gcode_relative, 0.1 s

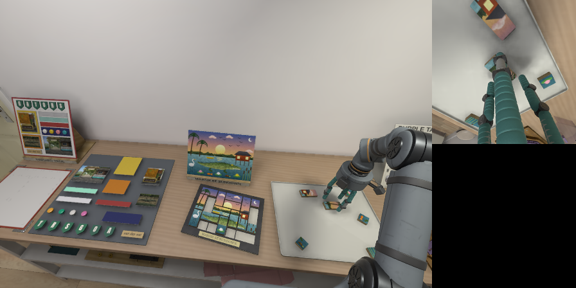R 526 -277 41, -1 0 -100, 99 11 -1, 62. Base. Camera 23 178 777, 73 8 -67, 11 -99 0

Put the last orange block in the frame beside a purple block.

G91 G1 X0.5 Y-0.1 Z-0.2
